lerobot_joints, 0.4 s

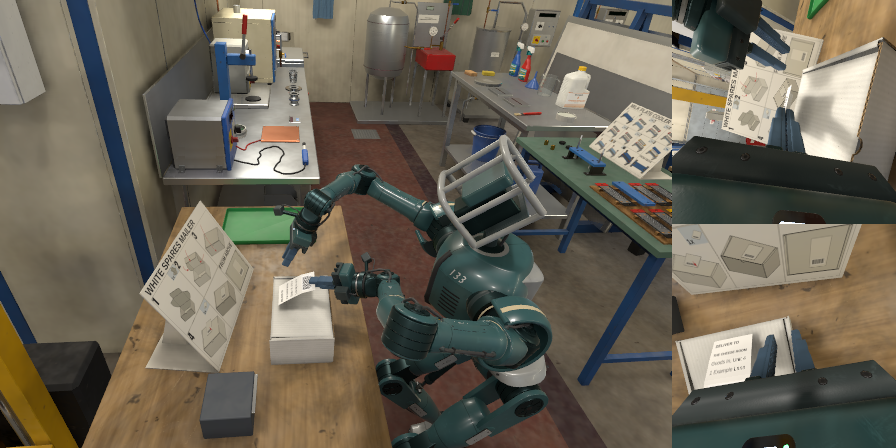R joints 107 39 -89 98 -96 87 60, 542 -160 970, 42 0 -91, -2 -100 -1, 22. L joints 118 17 -114 127 21 -70 32, 467 -54 970, 86 -43 -27, -30 0 -95, 0. Torso joints 250. Base. Camera 533 803 1721, -11 -83 -55, -99 11 5
{"right_j1.pos": 107.3, "right_j2.pos": 38.6, "right_j3.pos": -88.6, "right_j4.pos": 97.6, "right_j5.pos": -96.3, "right_j6.pos": 87.4, "right_j7.pos": 60.1, "right_grip.pos": 20, "left_j1.pos": 117.6, "left_j2.pos": 17.3, "left_j3.pos": -114.0, "left_j4.pos": 127.4, "left_j5.pos": 21.0, "left_j6.pos": -69.6, "left_j7.pos": 31.5, "left_grip.pos": 0, "t1.pos": 249.8, "forward.pos": 0.0, "left.pos": 0.0, "turn_left.pos": 0.0}

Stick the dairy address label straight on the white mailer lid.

{"right_j1.pos": 104.7, "right_j2.pos": 25.2, "right_j3.pos": -91.2, "right_j4.pos": 91.8, "right_j5.pos": -99.5, "right_j6.pos": 84.7, "right_j7.pos": 68.1, "right_grip.pos": 20, "left_j1.pos": 111.5, "left_j2.pos": 13.1, "left_j3.pos": -117.3, "left_j4.pos": 127.3, "left_j5.pos": 13.9, "left_j6.pos": -74.9, "left_j7.pos": 35.2, "left_grip.pos": 0, "t1.pos": 250.1, "forward.pos": 0.0, "left.pos": -0.2, "turn_left.pos": 0.0}
